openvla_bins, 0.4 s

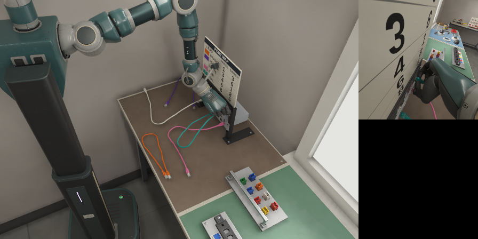R 199 -35 1308, 41 48 78, 53 57 -63, 2, tips 17 34 107, 18 58 108, 6 45 63, -10 43 55, -23 42 50. Base. Camera 1908, 0 -68 -73

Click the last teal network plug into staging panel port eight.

127 128 128 128 128 128 12 124 111 138 125 144 138 128 128 128 128 128 128 128 128 128 128 128 128
